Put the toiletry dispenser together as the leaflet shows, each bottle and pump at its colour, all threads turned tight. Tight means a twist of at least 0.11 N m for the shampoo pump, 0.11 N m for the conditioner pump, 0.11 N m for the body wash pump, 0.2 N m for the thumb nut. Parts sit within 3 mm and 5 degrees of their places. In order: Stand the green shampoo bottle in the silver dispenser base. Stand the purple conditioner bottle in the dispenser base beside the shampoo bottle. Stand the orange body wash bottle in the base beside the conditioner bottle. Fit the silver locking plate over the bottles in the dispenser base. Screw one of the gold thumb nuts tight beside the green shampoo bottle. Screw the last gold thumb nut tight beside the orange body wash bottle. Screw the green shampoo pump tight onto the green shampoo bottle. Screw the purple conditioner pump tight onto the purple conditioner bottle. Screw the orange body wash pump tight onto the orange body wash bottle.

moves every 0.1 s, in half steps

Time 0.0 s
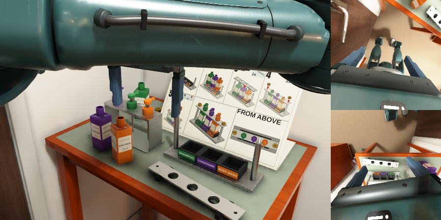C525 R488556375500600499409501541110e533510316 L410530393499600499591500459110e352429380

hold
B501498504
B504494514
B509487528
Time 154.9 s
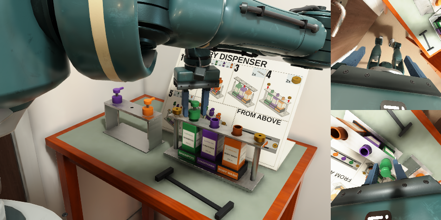C525 R518587432501600498402501480036e556521369 L420530402500600499599500487110e368429372

hold
hold
hold
R500500500500524500493
R500500500500564500504
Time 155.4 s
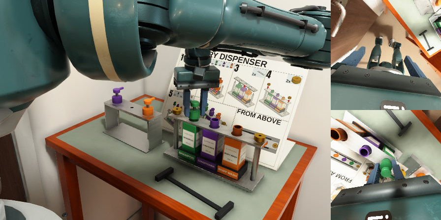C525 R518587432501600498401501487032e556521369 L420530402500600499599500487110e368429372

R500500500501592498500
R500500500499602497500
R500500500498604499500
R500502500501604498500
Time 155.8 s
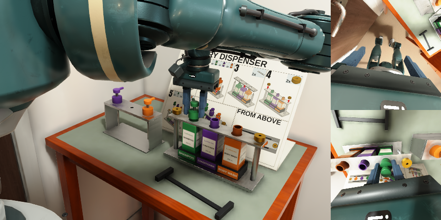C525 R518587432501600498417502556032e555523369 L420530402500600499599500487110e368429372

R500502500501604498500e500500500
R500500500501604498500
R502500501498604499500
R502500501498602499500
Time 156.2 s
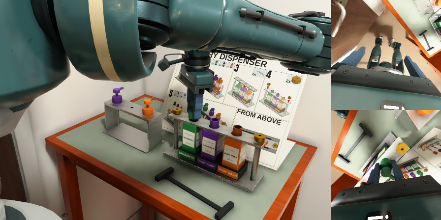C525 R518587433501600498481502598032e555524369 L420530402500600499599500487110e368429372

R501502498501602498500
R501502498501604498500
R501500498498604499500
R500502500498604499500
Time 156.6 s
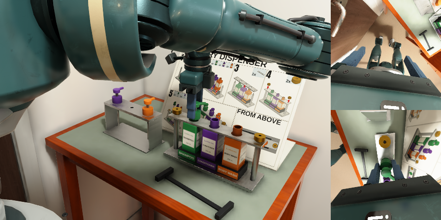C525 R518587433501600498555501584032e555525369 L420530402500600499599500487110e368429372

R500502500500602500500
R500502500500602500500
R502502501501604498500
R502502501501604498500
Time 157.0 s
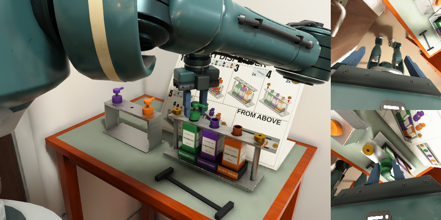C525 R518587433501600498598499522032e554527369 L420530402500600499599500487110e368429372

R503502499501604498500
R503502499501602498500
R501502498501602498500e500502500
R501502498499604497500
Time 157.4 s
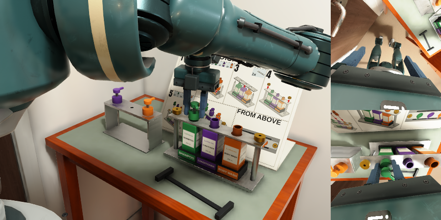C525 R518587433501600499585499447032e554529368 L420530402500600499599500487110e368429372

R503502499499592497500
R503502499498574499500
R501502498498560499500
R501500498499556497500
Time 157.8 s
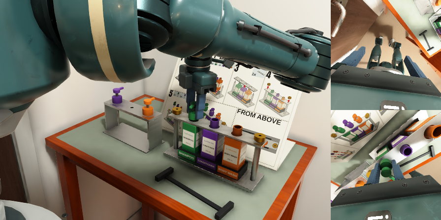C525 R518587433501600499542498409032e554530368 L420530402500600499599500487110e368430372

R501500498499544497500
R500500500500522500500
hold
hold
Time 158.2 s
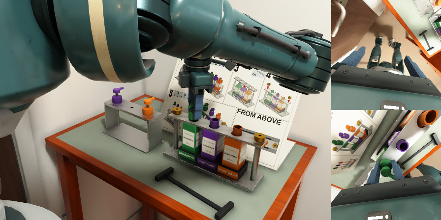C525 R518587433501600499523498403032e554531368 L420530402500600499599500487110e368430372

R500500500500502500518
hold
hold
R500500500
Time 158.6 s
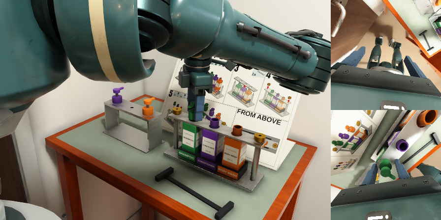C525 R518587432501600498523498403050e554531368 L420530402500600499599500487110e368430372

hold
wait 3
R500466500
R500430500500498500503
R490420506500486500500
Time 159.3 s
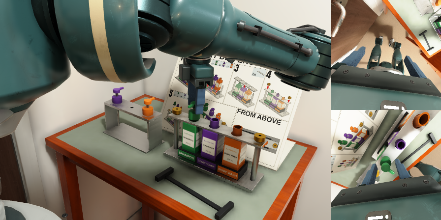C525 R518580433501600499523498403053e554528368 L420530402500600499599500487110e368430372

R477434515500472500500
R454454531500460500500
R433474545500454500500
R420490554500452500500
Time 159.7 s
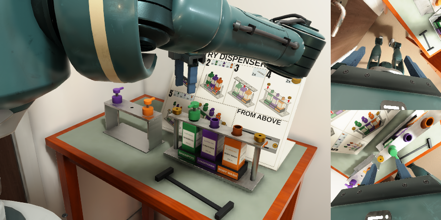C525 R509569439501600499548498412053e549526378 L420530402499600499599500487110e368430372

R417502555500452500500
R417508555502452501500
R417510555502452501500
R418508558502450501500
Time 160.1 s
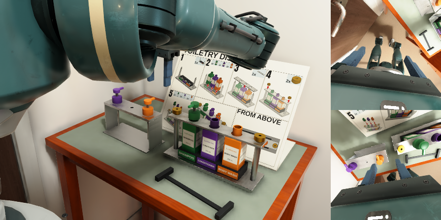C525 R491570451501600499577499436053e535527393 L420530402499600499599500487110e368430372

R418508558502450501500
R417510555502452501500
R417510555502454501500
R420512554502456501500
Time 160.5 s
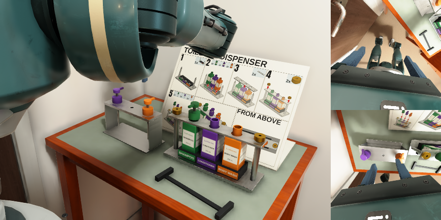C525 R473572464501600499595499468053e518525404 L420530402499600499599500487110e368430372

R423516554502460501500
R440522542502476501500
R460526527
R482518514
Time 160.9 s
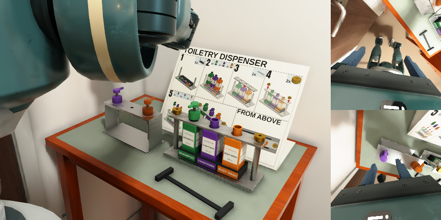C525 R460577473500600500599500486053e501523410 L420530402500600499599500487110e368430372

R494506504
hold
R500500500
hold
hold
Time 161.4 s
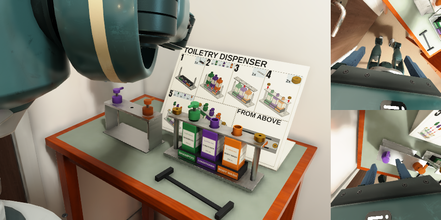C525 R460578474500600500599500486053e500523410 L420530402500600499599500487110e368430372

hold
R500534500500496500500
R501568503500494500500
R501576503
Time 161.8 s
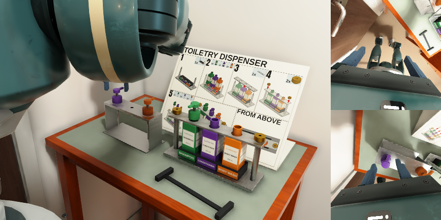C525 R460587474500600500599500489053e498526410 L420530402500600499599500487110e368430372

R501560503
R500534500
hold
R500500500
hold
